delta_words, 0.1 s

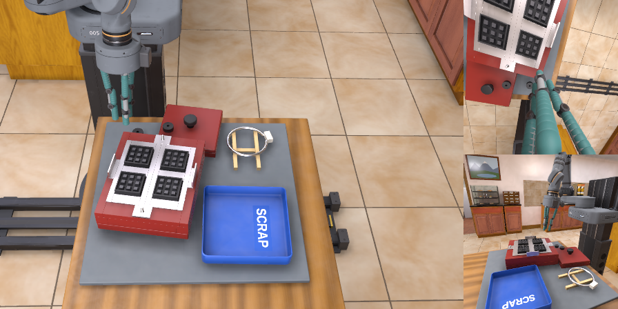R -220 888 951, -1 99 -16, -57 -14 -81, 24. Base. Camera 1895, 3 73 68, 100 -5 0

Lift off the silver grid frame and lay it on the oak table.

R left 1 up 4 near 12 tipnear 2 cw 9 tipright 2 B500500500
